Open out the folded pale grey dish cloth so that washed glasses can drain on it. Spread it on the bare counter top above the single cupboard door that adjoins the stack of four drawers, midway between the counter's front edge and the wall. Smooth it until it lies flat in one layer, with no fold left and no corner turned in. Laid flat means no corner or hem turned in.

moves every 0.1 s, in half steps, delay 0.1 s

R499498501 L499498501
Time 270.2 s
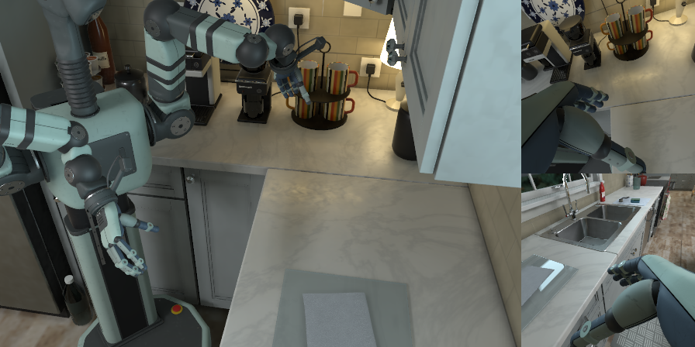C536 R442665415576565498489509401081t513490603i518589604m503590605r489590602e361594426 L524633515543590493527479406081t513510603i518411604m503411605r489410602e446583510

R499502504497496500500 L500504494501506499500t500497501i500503501m500504500r500504500e487502488
R499508507493490502500 L501516484506516497500t500493501i500507501m500507500r500507500e467504477
R499516510489484506500 L501528473513530495500t500490501i500510501m500510500r500510500e454508470
R500520511486478506500 L500540459517540494500t500496501i500503501m500501500r500506500e455510469
R502522513483474506500 L503546450517546494500t500488501i500505501m500503500r500505500e465508475
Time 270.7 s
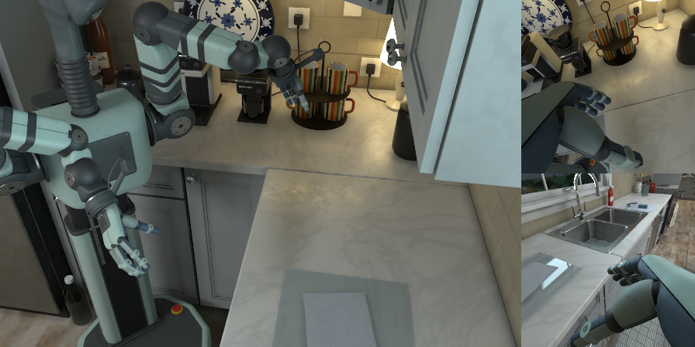C536 R442668416574568500498503400081t513490603i518589604m503590605r489590602e362595425 L525638510544589492512485402070t513502605i518420606m503419605r490419602e440584506

R502524516479472508500 L507548449515550493500t500499500i500501500r500501500e478506485
R503526520478470509500 L507550452517550491500t500499499i500501499m500505500r500503500e488504489
R505526521478470509500 L507550455518548492500t500501499i500500499m500504500e503502497
R505528518480470509500 L507548455517548494500i500502499m500503500e513500498
R503528517480470509500 L507548452517548494500t500492500i500504500m500503500e523500499
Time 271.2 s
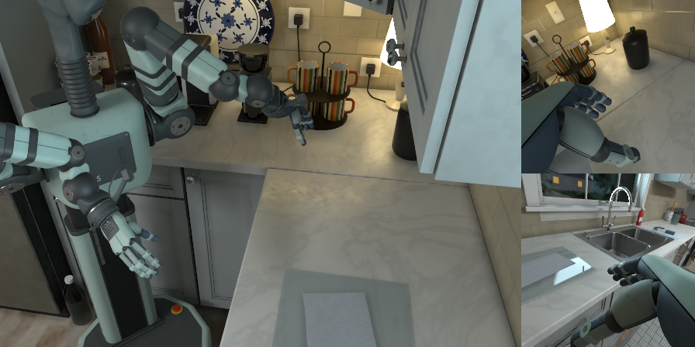C536 R443675421567574506525485404081t513490603i518589604m503590605r489590602e364599421 L527651497545588487467502406064t513499605i518421606m503422605r490423602e434585502

R503526517479470508500 L507548449518550492500t501477499i500512501m500507500e525502494
R502526518479470508500 L507548452517550491500t500496500i500503500m500502500e528504488
R502526518479470508500 L507546455517548491500t500508500i500497500m500498500e535506489
R503526520479470508500 L507548452518548492500i500494499e538510483
R505526518478468509500 L507548452518548492500e532514472
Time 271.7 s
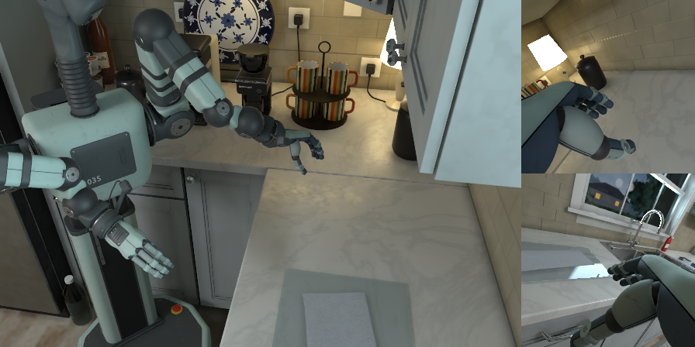C536 R444683425559580510552471419081t513490603i518589604m503590605r489590602e361609411 L530664483543588481430520431055t513493605i518426606m503425605r490423602e441586501

R505526518479468510500 L509548453515548493500e529518467
R505528518480470509500 L507548452517548494500e532520467
R503528520479470508500 L507548452518548492500
R505526521478468509500 L510546449517550491500
R505526521478468509500 L510546446515550493500
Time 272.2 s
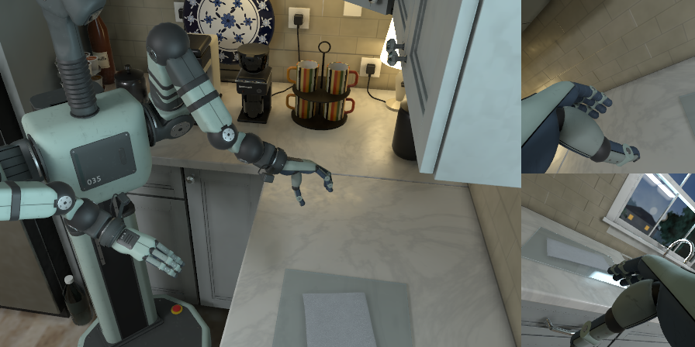C536 R446691430548587509576463447081t513490603i518589604m503590605r489590602e355625400 L532679467539589477409534478062t513498605i518424605m503424605r490423602e452592491

R505526521478468509500 L511544442517548494500
R503528520479470510500 L512544437518548492500
R503528520480470509500 L515544432517548491500
R505528521479468508500 L514542427517548491500
R505524518479470508500 L513542425518550492500
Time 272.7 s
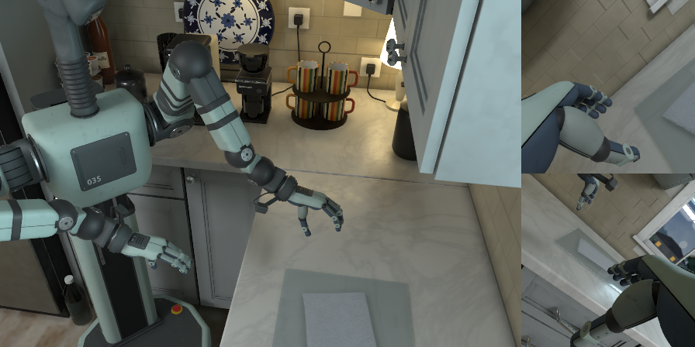C536 R447698434540592505589463475081t513490603i518589604m503590605r489590602e354632398 L536690451535591476411540521062t513498605i518424605m503424605r490423602e461598486

R503520517482474508500e510518495 L513540422517550494500
R502518516486480506500e511516497 L512532435514540494500
R502512513490486505500 L507522457510528495500
R499506507494492503500 L502510477506516497500
L498502493
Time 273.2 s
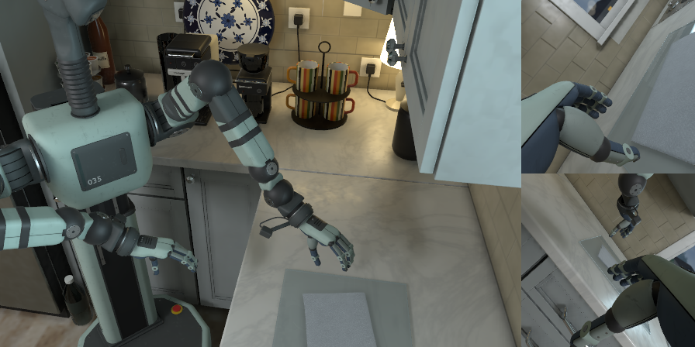C536 R448703438534594500594466498081t513490603i518589604m503590605r489590602e357636397 L539700434531592476427539556062t513498605i518424605m503424605r490423602e472607482

hold
hold
hold
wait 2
L497498503
R499498504
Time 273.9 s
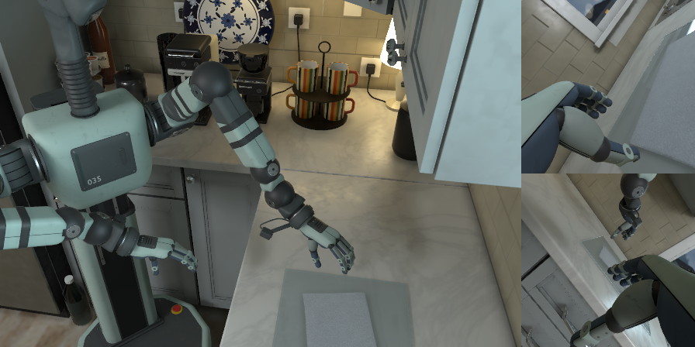C536 R448703437534594500594466498081t513490603i518589604m503590605r489590602e357636397 L539700434531592476427539556062t513498605i518424605m503424605r490423602e472608482

hold
hold
hold
L504504496500494500500
L511514488500484500500
L518524478500476500500
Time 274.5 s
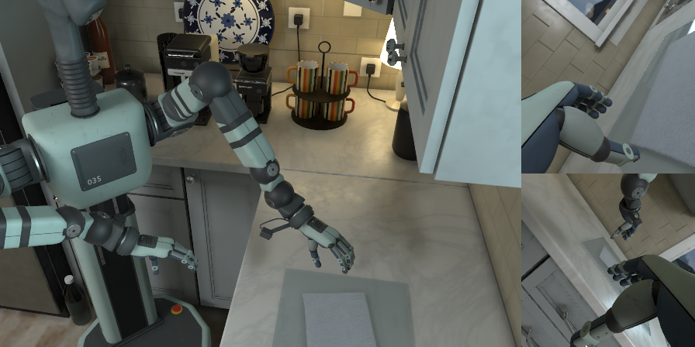C536 R448703438534594499594466498081t513490603i518589604m503590605r489590602e358635397 L539700434531592477426539555062t513498605i518424605m503424605r490423602e472608482

L523528472499468499500
L526530472499464499500
L526532472499464499500
L525532474499468499500
L522532477499472499500
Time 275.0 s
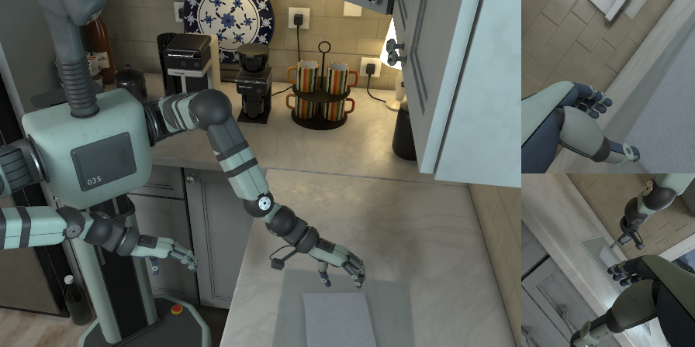C536 R448703438534594500594466498081t513490603i518589604m503590605r489590602e358635397 L547709426537592487413540529062t513498605i518424605m503424605r490423602e472624470

L516530483500482497500
L510526490501492499500
L506518497500498500500
L501508501
L499504504
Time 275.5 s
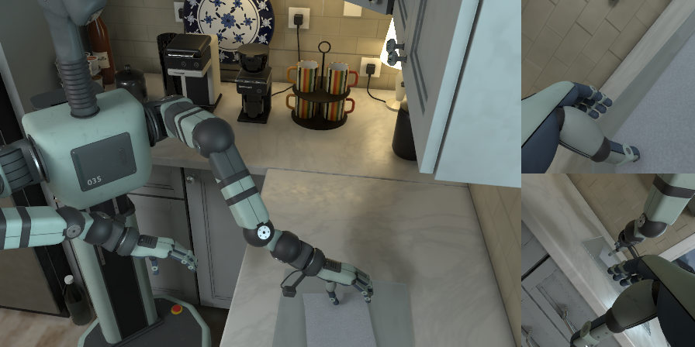C536 R448703438534594500594466498081t513490603i518589604m503590605r489590602e358635397 L550715422539592491411540519062t513498605i518424605m503424605r490423602e473633467

hold
L499502501
hold
hold
hold
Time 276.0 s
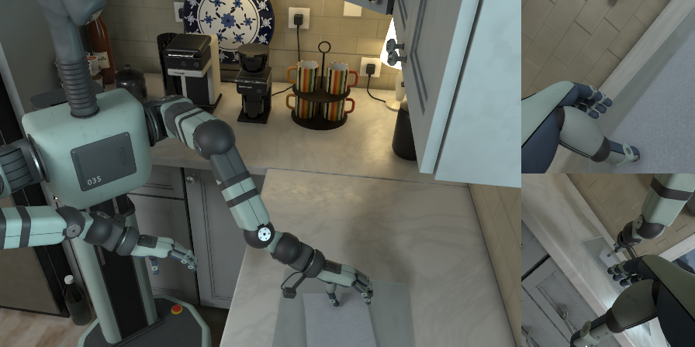C536 R448703438534594500594466498081t513490603i518589604m503590605r489590602e358635397 L550716422539591491411540520062t513498605i518424605m503424605r490423602e473634467

hold
hold
L497500503
L499502501
L499504501
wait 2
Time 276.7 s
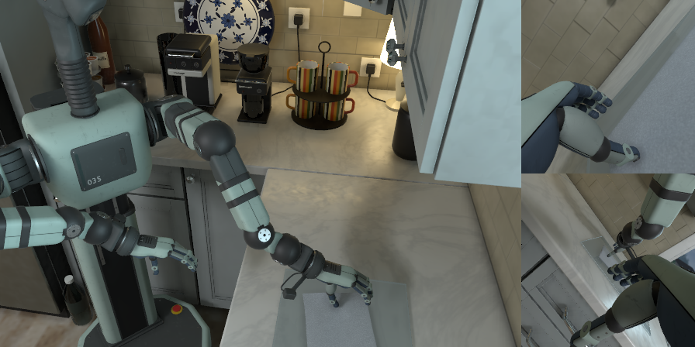C536 R448703438534594500594466498081t513490603i518589604m503590605r489590602e358635397 L550717422539592491411540520062t513498605i518424605m503424605r490423602e473635466

hold
L499500507
L491502521t499500499
L481502543500502500500
L469502570500504500500
L461502590500506500500
L456502599501506499500t499502500
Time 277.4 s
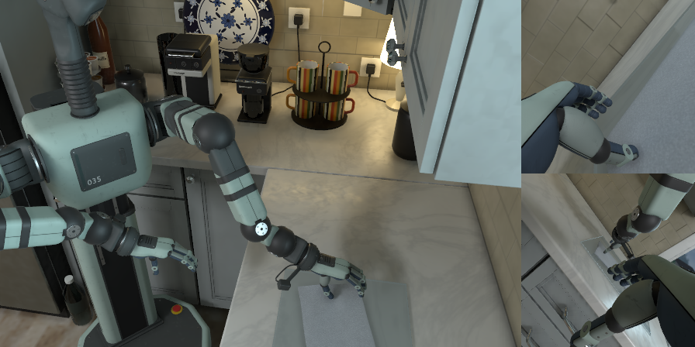C536 R448703438534594500594466498081t513490603i518589604m503590605r489590602e358635397 L546717433539591490411540521060t513496604i518424605m503424605r490423602e473626469

L458504600501506499500
L465510599500506500500t499503500
R500500500 L474512600500504500500t499504500
L492508602500504500500t499505500
L508500602501506501500
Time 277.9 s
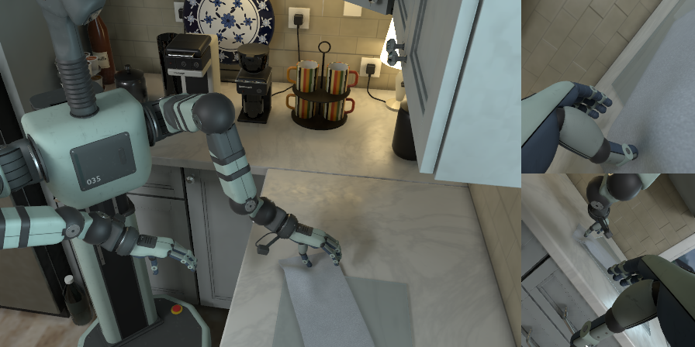C536 R447703438534594500594466498081t513490603i518589604m503590605r489590602e358635397 L537718457539591488412541526061t512497604i518424605m503424605r490423602e474621473

L520502604
L527504605501504501500
L530504605501506501500
L531504607501506501500
L531502604501504501500
